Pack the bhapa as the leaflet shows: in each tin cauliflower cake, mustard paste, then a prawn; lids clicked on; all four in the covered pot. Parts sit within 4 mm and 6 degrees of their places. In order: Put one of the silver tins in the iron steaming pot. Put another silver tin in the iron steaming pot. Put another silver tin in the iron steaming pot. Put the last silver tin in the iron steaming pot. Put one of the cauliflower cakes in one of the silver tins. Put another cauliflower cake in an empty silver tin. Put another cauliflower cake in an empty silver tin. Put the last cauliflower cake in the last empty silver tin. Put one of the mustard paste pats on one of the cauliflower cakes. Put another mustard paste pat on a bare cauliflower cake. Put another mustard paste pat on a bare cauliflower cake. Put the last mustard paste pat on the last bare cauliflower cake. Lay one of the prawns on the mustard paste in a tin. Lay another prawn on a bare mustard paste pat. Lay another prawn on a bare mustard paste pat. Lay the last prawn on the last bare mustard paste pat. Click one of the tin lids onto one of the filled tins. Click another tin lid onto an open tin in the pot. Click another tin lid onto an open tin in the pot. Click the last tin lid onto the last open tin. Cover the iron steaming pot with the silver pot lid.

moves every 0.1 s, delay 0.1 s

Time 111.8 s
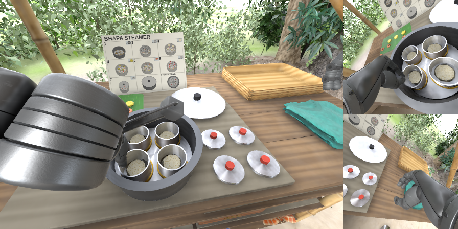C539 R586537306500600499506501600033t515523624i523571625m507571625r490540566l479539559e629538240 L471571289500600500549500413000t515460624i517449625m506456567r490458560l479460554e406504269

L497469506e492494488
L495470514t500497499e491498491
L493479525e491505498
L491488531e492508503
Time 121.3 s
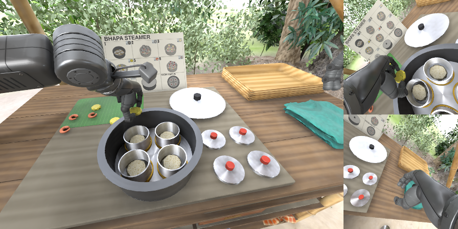C539 R586537306500600499506501600033t515523624i523571625m507571625r490540566l479539559e629538240 L473567325500600500484500401020t517477606i517429608m506456568r490459561l479460555e394520273

L537499456500505499500e523482505
L537499457500505500500e527481506
L534500459499505500500
L531499464499505500500
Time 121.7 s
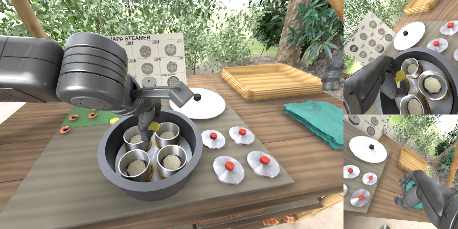C539 R586537306500600499506501600033t515523624i523571625m507571625r490540566l479539559e629538240 L488568308500600501477501403019t517477606i517430607m506456568r490459561l479460555e403512275

L522499472
L514499482500502500500
L506499491
hold
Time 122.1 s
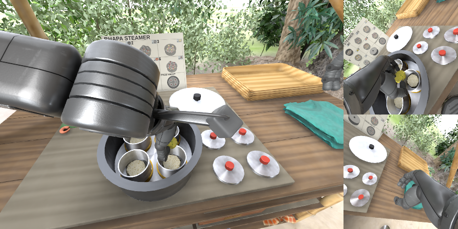C539 R586537306500600499506501600033t515523624i523571625m507571625r490540566l479539559e629538240 L498568297499600500473500404019t517477606i517430607m506456568r490459561l479460555e412507276

L499499499499500499500
hold
hold
hold
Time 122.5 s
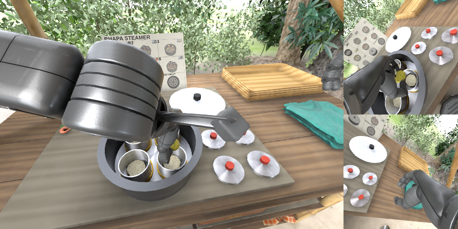C539 R586537306500600499506501600033t515523624i523571625m507571625r490540566l479539559e629538240 L499568296500600500473500404019t517477606i517430607m506456568r490459561l479460555e413507276

hold
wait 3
L499512500501500500500
L499525500
L499529499
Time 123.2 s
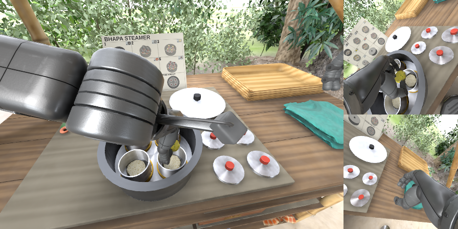C539 R586537306500600499506501600033t515523624i523571625m507571625r490540566l479539559e629538240 L499571296500600500473500404019t517477606i517430607m506456568r490459561l479460555e413508277

L499521499e505505506
L499511498
hold
hold
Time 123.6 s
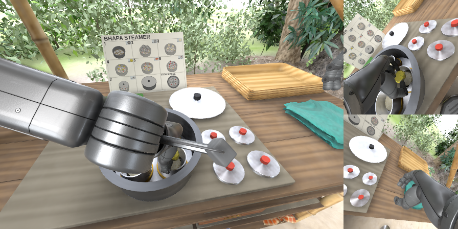C539 R586537306500600499506501600033t515523624i523571625m507571625r490540566l479539559e629538240 L499578296500600500472500404019t517477606i517430607m506456568r490459561l479460555e415510279

hold
L499499500
Lt499499500i500502500
Lt500501500i500501500
Li500499500
Lt500502500i500498500
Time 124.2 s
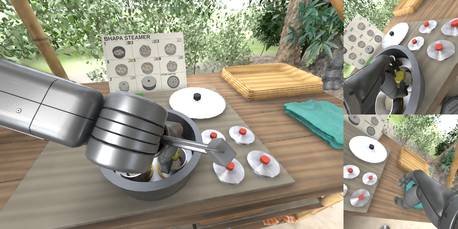C539 R586537306500600499506501600033t515523624i523571625m507571625r490540566l479539559e629538240 L499578296500600500472500404019t517478606i517430608m506456568r490459561l479460555e415510279

Lt500502500i500497500
Lt500503500i500497500
Lt499504500i499495499m500500502r500500502l500500502
Li499496500m500500504r500501503l500501502
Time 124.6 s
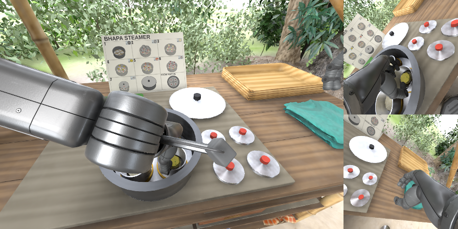C539 R586537306500600499506501600033t515523624i523571625m507571625r490540566l479539559e629538240 L499578296500600500472500404024t517481606i517426608m506456568r490459561l479460555e415510280

Lm500500504r500501503l500501503
Lm500500503
Lm500500502r500500502l500500502
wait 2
L498484500
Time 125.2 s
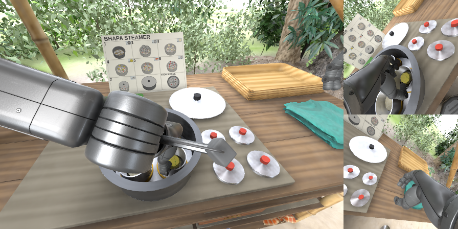C539 R586537306500600499506501600033t515523624i523571625m507571625r490540566l479539559e629538240 L499578296500600500473500404028t516483607i516423608m506457574r490460565l479461559e415510279

L496471504500501500500
L488467517500502500500
L479477531500503500500
L471488544500503500500e470517495
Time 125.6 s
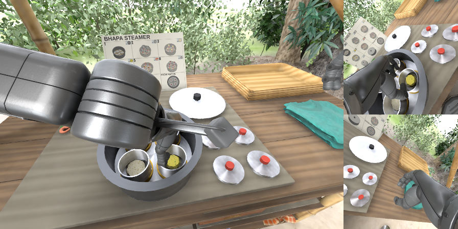C539 R586537306500600499506501600033t515523624i523571625m507571625r490540566l479539559e629538240 L496569300500600500471500404028t516483607i516423608m506456574r490460566l479461559e408511277

L468496549500503500500e472519496
L467499551500503500500
L467499551501503500500
L467499551501503500500
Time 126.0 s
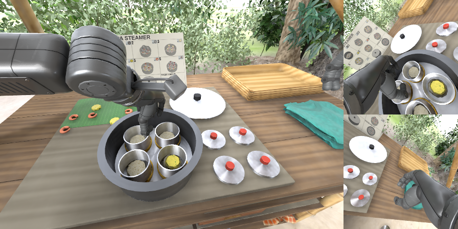C539 R586537306500600499506501600033t515523624i523571625m507571625r490540566l479539559e629538240 L484567320500600500467500406028t516483607i516423608m506456574r490460566l479461559e398520276

L467499550501502500500
L466499550501502500500e491514501
L467500550501503500500e496513504
L468504550501503500500e500513507
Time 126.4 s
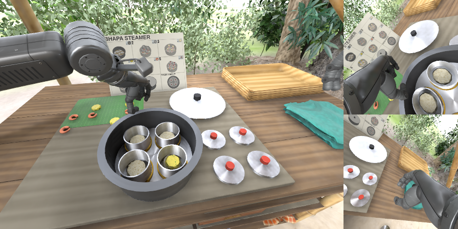C539 R586537306500600499506501600033t515523624i523571625m507571625r490540566l479539559e629538240 L473567338500600500464500407028t516483607i516423608m506456574r490460566l479461559e395525276

L468511549500503500500e502517510
L469518548501503500500e504517511
L470522546501503500500
L471524544501503500500
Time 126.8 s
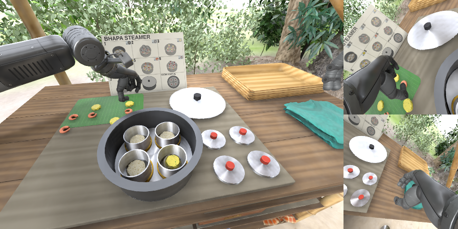C539 R586537306500600499506501600033t515523624i523571625m507571625r490540566l479539559e629538240 L459572360500600500459500409028t516483607i516423608m506456574r490460566l479461559e396532281

L473525541
L481524529501502500500
L489522516
L496513505
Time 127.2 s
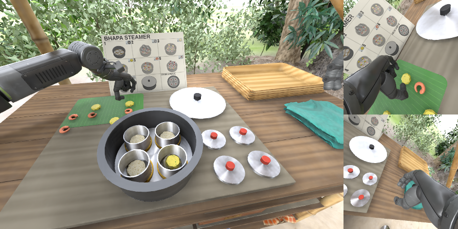C540 R586537306500600499506501600033t515523624i523571625m507571625r490540566l479539559e629538240 L450581374500600499457500410028t516483607i516423608m506456574r490460566l479461559e400539285

L499505501
hold
hold
hold
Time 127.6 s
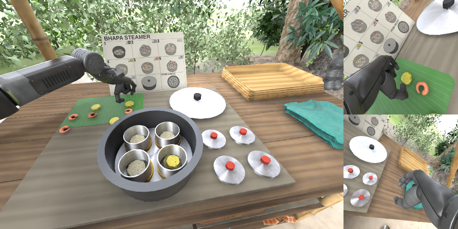C539 R586537306500600499506501600033t515523624i523571625m507571625r490540566l479539559e629538240 L449585376500600500456500410028t516483607i516423608m506456574r490460566l479461559e400541286

hold
hold
L500498498
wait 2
L500499499
